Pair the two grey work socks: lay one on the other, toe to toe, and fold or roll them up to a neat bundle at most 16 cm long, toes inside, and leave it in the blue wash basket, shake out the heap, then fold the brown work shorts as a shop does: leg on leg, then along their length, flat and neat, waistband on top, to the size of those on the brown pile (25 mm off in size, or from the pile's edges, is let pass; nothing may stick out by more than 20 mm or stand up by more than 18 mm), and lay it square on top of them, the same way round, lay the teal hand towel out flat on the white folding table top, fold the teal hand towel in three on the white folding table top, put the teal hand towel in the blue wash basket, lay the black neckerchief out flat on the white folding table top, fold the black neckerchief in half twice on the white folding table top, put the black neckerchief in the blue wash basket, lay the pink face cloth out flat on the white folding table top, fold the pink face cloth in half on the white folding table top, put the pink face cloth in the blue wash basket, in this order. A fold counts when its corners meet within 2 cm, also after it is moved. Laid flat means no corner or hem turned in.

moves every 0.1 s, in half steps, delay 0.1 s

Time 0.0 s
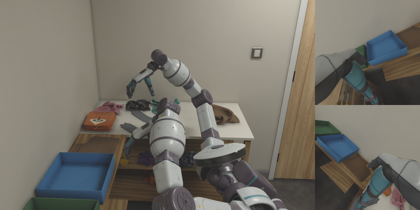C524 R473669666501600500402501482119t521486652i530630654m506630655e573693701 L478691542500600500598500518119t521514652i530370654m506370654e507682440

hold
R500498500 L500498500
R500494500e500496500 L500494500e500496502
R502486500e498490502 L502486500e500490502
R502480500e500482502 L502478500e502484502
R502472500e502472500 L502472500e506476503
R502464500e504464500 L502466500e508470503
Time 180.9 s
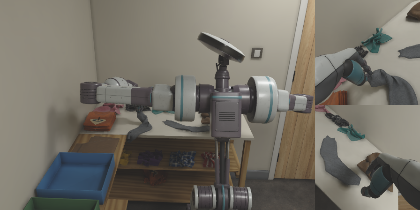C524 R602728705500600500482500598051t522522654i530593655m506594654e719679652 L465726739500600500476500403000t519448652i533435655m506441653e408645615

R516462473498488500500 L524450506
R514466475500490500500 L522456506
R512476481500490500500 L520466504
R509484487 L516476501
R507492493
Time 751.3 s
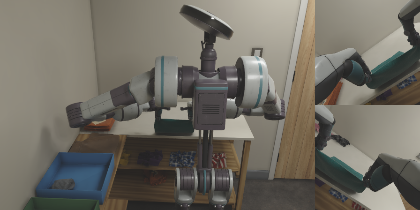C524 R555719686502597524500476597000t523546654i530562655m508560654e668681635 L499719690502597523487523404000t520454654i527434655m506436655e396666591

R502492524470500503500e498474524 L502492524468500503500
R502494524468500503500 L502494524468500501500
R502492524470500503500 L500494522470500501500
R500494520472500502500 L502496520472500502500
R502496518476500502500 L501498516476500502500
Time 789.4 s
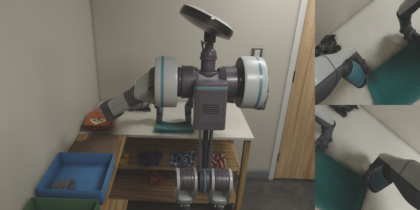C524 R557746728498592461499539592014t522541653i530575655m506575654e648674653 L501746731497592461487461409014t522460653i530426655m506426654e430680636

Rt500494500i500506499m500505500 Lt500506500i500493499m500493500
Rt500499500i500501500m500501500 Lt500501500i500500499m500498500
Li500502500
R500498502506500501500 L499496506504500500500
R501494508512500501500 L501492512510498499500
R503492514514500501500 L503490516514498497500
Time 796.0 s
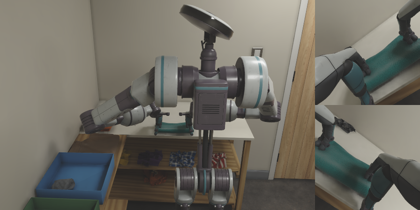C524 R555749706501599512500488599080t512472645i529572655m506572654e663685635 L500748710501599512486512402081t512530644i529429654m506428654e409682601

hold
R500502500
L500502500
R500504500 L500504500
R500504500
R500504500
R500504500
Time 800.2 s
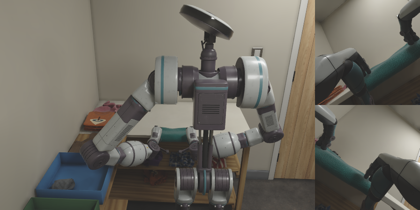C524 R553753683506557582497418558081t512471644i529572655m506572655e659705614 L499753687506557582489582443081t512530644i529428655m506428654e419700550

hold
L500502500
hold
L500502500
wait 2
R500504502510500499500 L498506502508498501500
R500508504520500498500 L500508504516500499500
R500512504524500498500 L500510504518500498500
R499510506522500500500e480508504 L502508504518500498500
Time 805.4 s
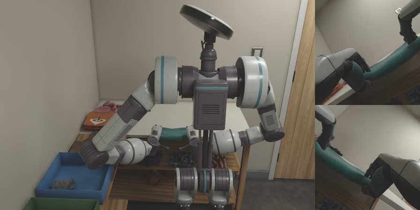C524 R553753684505567574498426567025t521527653i530573655m506573655e661704614 L499753687505567574488574434025t520473653i529428655m506427654e418699549

R500496502484500503500 L500496502484500501500
R500498500484500503500 L502498502484500501500
R500498500486500501500 L502498502486500501500e489490513
R500498502490500501500 L500498500490500501500
R500498502494500501500 L500500500492500501500
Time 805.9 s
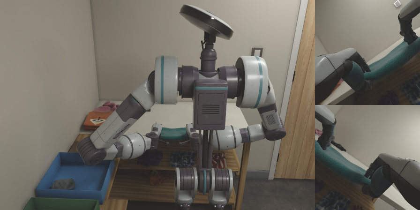C524 R553752684504576565498435576025t521527653i530573655m506573655e663702615 L499752687505575566488566425025t520473653i529428655m506428654e415696552

R500500500496500500500
hold
hold
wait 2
Lt502486500
Lt501484500
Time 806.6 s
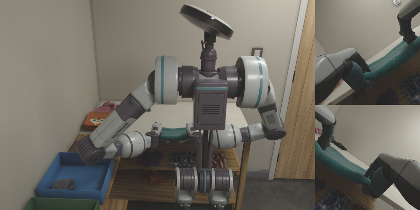C524 R553752684504577564498436577025t521527653i530573655m506573655e663702615 L499752687504577564488564424022t521470653i529427655m506427654e414696553

Lt502484499
Lt503481497
Lt503483497
hold
hold
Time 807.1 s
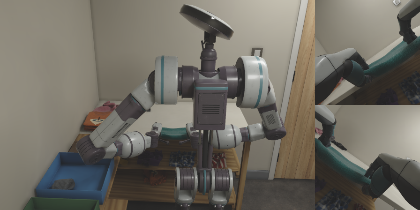C524 R553752684504577564498436577025t521527653i530573655m506573655e663702615 L499752687504577564488564424009t523453653i530424656m506425655e414696553

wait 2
Rt500512501
Rt501515500
Rt501517499
Rt503520497
Rt502518496
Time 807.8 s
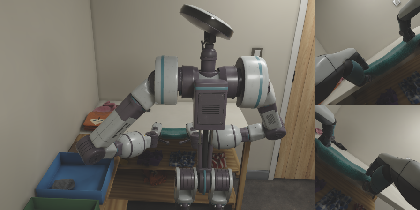C524 R553752684504577564498436577013t522540654i530574655m506574655e663702615 L499752687504577564488564424009t523453653i530424656m506425655e414696553

hold
hold
Ri500495499
hold
Rt502512497
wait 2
Rt499505498i500491497m500495498 Lt499496499i500508498
Rt501517494i500483494m500491496 Lt500483494i500515495m500507497
Rt502529488i499476491m500487494 Lt502472488i500523491m500511495
Rt503534486i499475490m501487494 Lt503467486i499525490m500512495
Rt503533486 Lt503469486
hold
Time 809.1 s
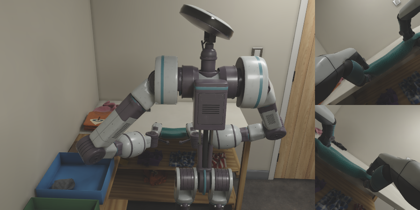C524 R553752684504577564498436577007t522546653i530574655m506574655e663702615 L499752687504577564488564424005t522452653i529426655m505427654e414696553

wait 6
R500496500498500500500 L498494502498500500500
R500488500e503494508 L498486504
R500476502496500500500e505490512 L497474506496500500500
R500468504494500499500e507488513 L499466506496500500500
R501460506492500501500e509486511 L501456510494500501500
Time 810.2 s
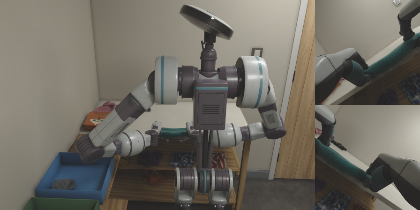C524 R553749684504578563498437578007t522546653i530574655m506574655e664700617 L499749688505578563488563423005t522452653i528426655m505427654e411693556

R503456506492500501500e511484513 L503452508490498501500
R507452509490500501500e515480515 L507450511490500501500
R511452511488500501500e519476516 L513452511488500501500
R517452514488500501500e521472514 L517454514488500501500
R521452516490500501500e523470512 L521452514488500501500
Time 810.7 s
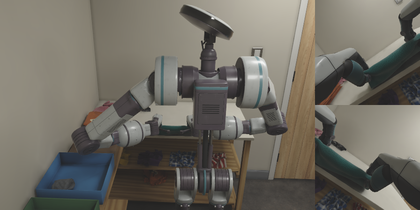C524 R555737686504583555499445583007t522546653i530573655m506574655e668695621 L500737690504583556488556418005t522452653i528426655m505428654e406687566

R525454514488500501500e525470512 L523454512488500501500
R525454512488500501500e525470512 L523454512488500501500
R525456512490500501500e525470510 L523456510488500501500
R525456512490500499500e523470510 L523458510490500499500
R525458510490500499500e523470508 L525460508490500499500t504469486
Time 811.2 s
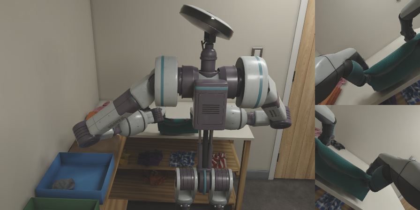C524 R561725689503588547499453588007t522546653i530573655m506574654e675687623 L506725693503588547487547413005t522452653i528426655m505428654e406686578

R525458508492500501500e526470506 L525460508492500501500
R527460508494500501500 L527458508492500501500
R530462507492500499500 L529462509492500501500
R534462507492500499500 L532460507492500499500
R534460507492500501500 L532462507492500499500
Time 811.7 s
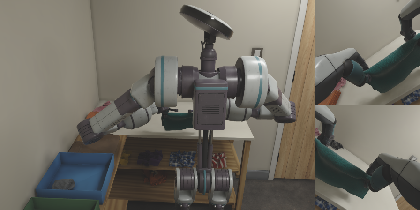C524 R568715691503591541499459591007t522546653i530573655m506573654e681679624 L513715695502591541487541410005t522452653i528427655m505428654e410689588

R536464507492500501500e532462499 L534464507492500501500
R536462507492500501500e532460499 L536462507492500501500
R539464508492500499500e535460495 L538462505492500501500
R540466506492500499500e533462491 L538466505492500499500
R536470503494500501500e531464489 L536472503492500499500
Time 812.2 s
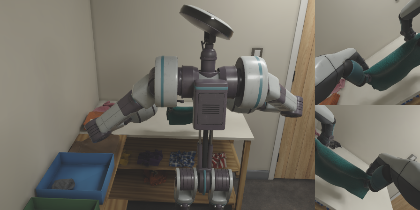C524 R577706692503594535499465594007t523545653i530573655m506573654e690669623 L523705696502594535487535407005t522453653i528427655m505428654e419694601

R532472503494500501500 L532474505494500501500
R526482502 L524480502496500502500
R518486502496500500500 L518486502
R508494501 L508494501498500500500
hold
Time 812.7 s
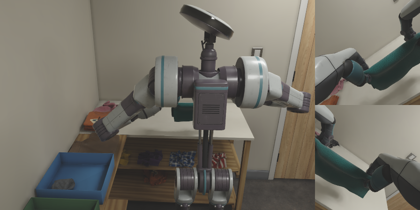C524 R584700693502595531499469595007t523545653i530572655m506573654e695664621 L529700697502595531487531406005t522453653i528427655m505428654e426696608

hold
R500500498
L500500500
hold
hold
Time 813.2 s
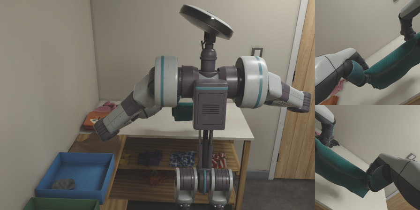C524 R584700693502595531499469595007t523545653i530572655m506573654e695664621 L529700697502595531487531406005t522453653i528427655m505428654e426696608

hold
hold
hold
hold
hold
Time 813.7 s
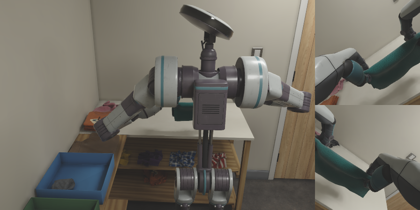C524 R584700693502595531499469595007t523545653i530572655m506573654e695664621 L529700697502595531487531406005t522453653i528427655m505428654e426696608

hold
hold
hold
hold
B500500504
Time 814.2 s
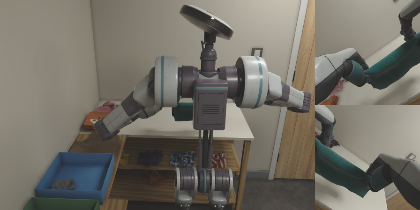C524 R584700693502595531499469595007t523545653i530572655m506573654e695664621 L529700697502595531487531406005t522453653i528427655m505428654e426696608

B500500510
B500500518
Lt504468486 B500500526
B500500533
Lm501510496 B500500540
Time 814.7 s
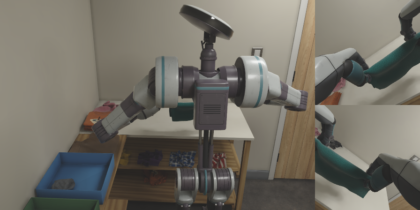C524 R576700694500595531494469595007t523545654i530572655m506573654e690664631 L521700695500595531492531405005t522453653i528427655m505428654e422696599

B500500546
B500500552
B500500557
B500500563
B500500568
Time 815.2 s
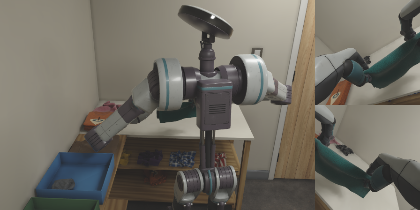C524 R552700696495595530477469592007t524545654i530573655m506572654e674664655 L498700687495595530509531405005t521453653i528427655m505428654e417696573

B500500573
B500500577
B500500580
B500500583
B500500585
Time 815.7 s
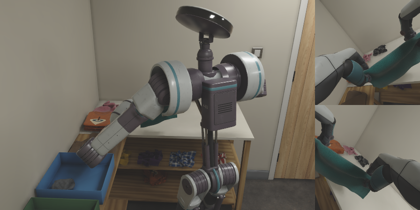C524 R515700691487595528453469583007t525545654i530573655m506572654e643664685 L465700668487595528534531411005t521453653i528427655m505428654e419696535

Lm501510495 B500500587
B500500588
B500500589
B500500589
B500500589
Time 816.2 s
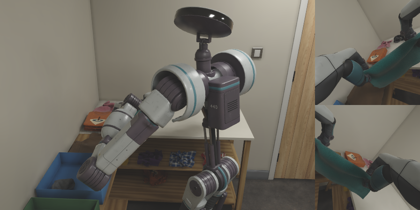C524 R476700673479595522430469564006t526545654i530573655m506571654e599664707 L436700635479595522560531426005t520453653i529427655m505428654e433696495

B500500587
B500500585
B500500583
B500500581
B500500577
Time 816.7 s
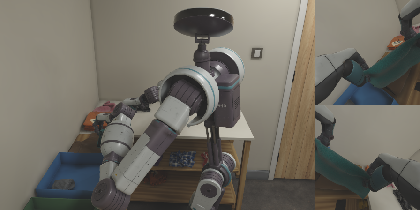C524 R445700644473595515413470540006t527545654i530573655m506571653e552664714 L418700596473595515580531448005t520453653i529427655m505428654e458696461

B500500573
B500500568
Lt506468486 B500500563
B500500557
B500500552
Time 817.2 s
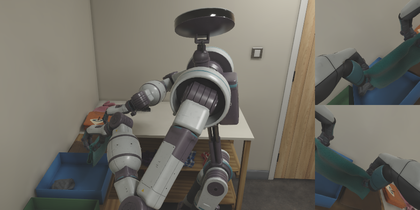C524 R427700614470595508406469517006t528546654i530573655m506570653e515664709 L413700561470595508590531470005t519453653i529427655m505428654e484696442

B500500546
B500500540
B500500533
R500500502 B500500526
B500500518
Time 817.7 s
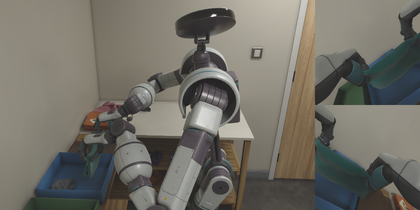C524 R420700595470595503405469503006t528546654i530573655m506570653e495664703 L414700541469595504594531483005t519453653i529428655m505427654e501696433

B500500511
hold
hold
hold
hold
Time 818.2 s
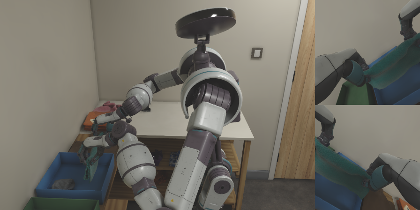C524 R419700592469595502405469500005t529546654i530573655m506570653e493664702 L415700537469595503594531486005t519453653i529428655m505427654e503696433

hold
R494500501 L494500501
R486500501 L488500501
R478500504500500498500 L480500502500500498500
R472502503 L472502503
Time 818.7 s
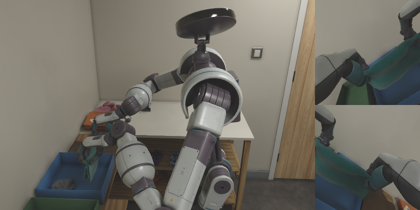C524 R417700592470595502405470500005t529546654i530573655m506570653e492664701 L413700537470595502594530486005t519453653i529428655m505427654e502696433

R465502505498500496500 L465504505498498496500
R461504505 L463506505498498496500
R459504506500498496500 L463504505500500496500
R463506505500498496500e488488497 L465508505500500496500
R465506505e488488497 L466508503
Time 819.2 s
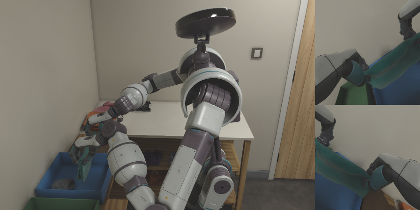C524 R408702593473596502404473500005t529546654i530573655m506570653e489662700 L404701539473596502595527486005t519453653i529428655m505428654e496697438

R466508503498500498500 L468510503500500496500
R468510503498500496500 L470512503
R468508503500498496500 L470510501500498496500
R472514503 L472514502
R472518503500500498500 L470518501498500498500
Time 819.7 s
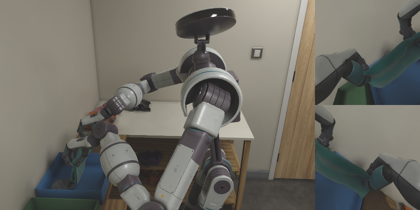C524 R400704594476597502403476499005t529545654i529573655m506570653e486662699 L396704539476597502596524487005t519453653i529428655m505428654e492697441

R472524503498500498500 L472524503498500498500e488498505
R472526502498500498500 L472526502500500498500
R476532502500500496500 L476532500500500496500
R480534502 L482534500
R488534501e500506496 L488534501
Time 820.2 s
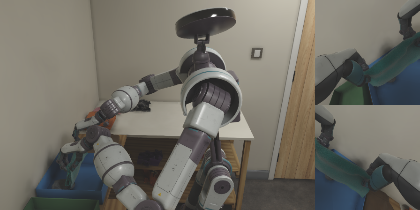C524 R393712594479598502402479500005t528545654i529573655m506570653e485664696 L389711540479598501597521486005t519453653i529428655m505428654e490697443

R498534500 L496534500
R502532500498500500500 L502534500500500500500
R504536500 L506538499
R506538501 L506538499
R506536499 L506536499
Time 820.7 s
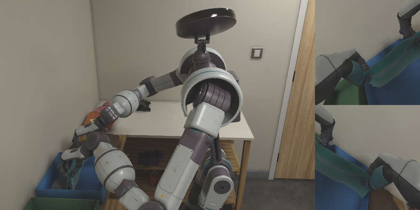C524 R393721594479598501402479500005t528545654i529573655m506570653e487668695 L389721540479598501597521486005t519453653i529428655m505428654e494700444

R508536499 L508534499
R512534499e506508501 L512532499
R518530500e508506503 L518530500
R524528500 L524528498
R526526498 L526524498
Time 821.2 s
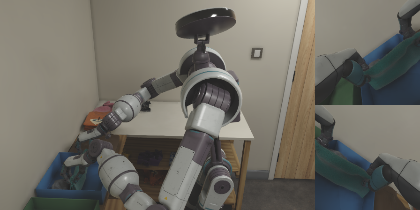C524 R397729594479598501402479500005t528545654i529573655m506570653e489671695 L393729540479598501597521486005t519453653i529428655m505428654e499702443

R528526498 L528526498
R528524498500498498500 L528526498500500498500
R528524498 L528524497e519500488
R528524498500500498500 L528522497500500496500
R528522498500500496500 L528522497
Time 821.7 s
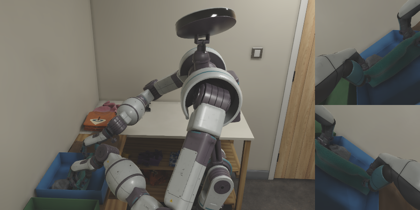C524 R404736593480598501402480500005t528545654i529573655m506570653e493674696 L400735539480598501597520486005t519453653i529428655m505428654e504703440

R528522498 L528524498
R528522498 L528524498498500498500
R526522498500500498500 L524520498498498496500
R520518500e506502503 L520518498
R514516499500500496500 L514514499500500498500
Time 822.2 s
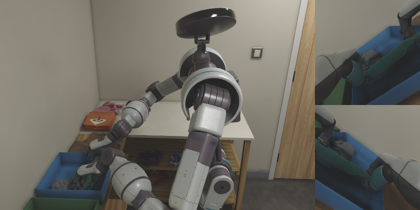C524 R411741593482598501402482500005t528545654i529573655m506569653e496676696 L407741539482598501598518487005t519453653i529428655m505428654e510705439

R510510499 L510510499
R506506499 L506506499
hold
hold
hold
hold
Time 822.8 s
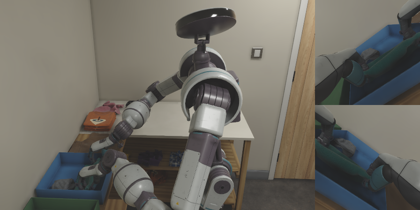C524 R412743593483599501401483500005t528545654i529573655m506569653e497677696 L409742538482598501598518486005t519453653i529428655m505428654e511705439

hold
hold
L500498498
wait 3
R502502500 L500502500
R502504500 L502504500500500498500
R504506500 L504506500
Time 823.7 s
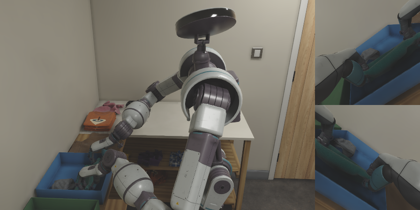C524 R412743593483599501401483500005t528545654i529573655m506569653e497677696 L409742538483598501598517486005t519453653i529428655m505428654e511705439

R504506502 L504508500
R504508500 L504510500500500498500
R504510500498500498500 L506510501
R506510501 L506510499
R506508503 L504510498500500498500
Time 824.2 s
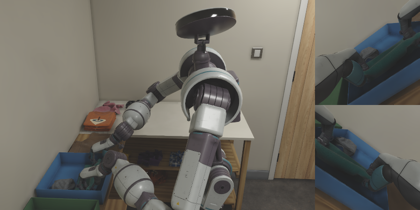C524 R413745593484599501401484500005t528545654i529573655m506569653e498677696 L410745539484599501598516486005t519453653i529428655m505428654e512705439

R504506500 L502508500
R502506500 L502504500
hold
hold
hold
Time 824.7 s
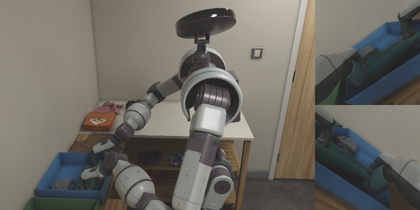C524 R414746593484599501401484500005t528545654i529573655m506569653e498678696 L411746538485599502598516486005t519453653i529428655m505428654e512706439

hold
Rt497530487i500479491m500494497 Lt506471488i501520492m501509496
Rt495513494i500493496m500504500 Lt504488495i501507497m501499499
Rt493491499i500509499m499515501 Lt502510499i500490499m500488500
Rt493482500i500516500m500517502 Lt501519500i499483500m500484500
Rt494480500i500516500m500516501 Lt502521500i500482500m500485500
Ri500510500m500508500 Li500489500m500493500
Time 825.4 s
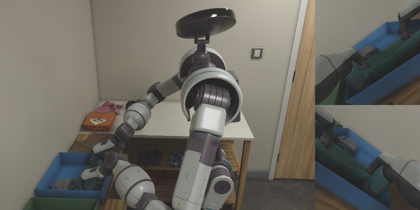C524 R414746593484599501401484500037t522530653i530588654m506587654e498678696 L411746538485599501598515486037t521469653i530413654m506412654e512706439

Rt499496500i500502500m500502500 Lt500508500i500498500
Lm500501500
Rt500502500
hold
Lt500497500
hold
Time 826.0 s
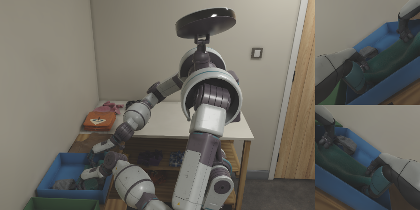C524 R414746593484599501401484500043t521526653i530590654m506589654e498678696 L411746538485599501598515486046t521477653i530411654m506411654e512706439

Lt500497500
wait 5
R500498500
R502494500500500498500 L500496500
R502488500 L502488500
R504482498500500498500 L504480498498500498500
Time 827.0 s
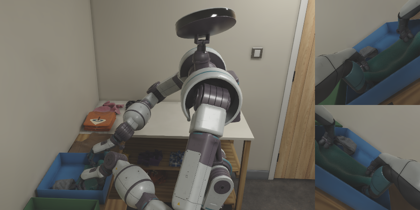C524 R414745593485599501401485500043t521527653i530590654m506589654e498677697 L411745538485599501598515486043t522474653i530411654m506411654e512705439

R504476498502500496500 L504476498498500496500
R506472499 L504472500e484490497
R506470499500498496500 L506470501500498496500e484490495
R508468499499498494500 L508470499
R506468501e489480507 L508470499498500496500
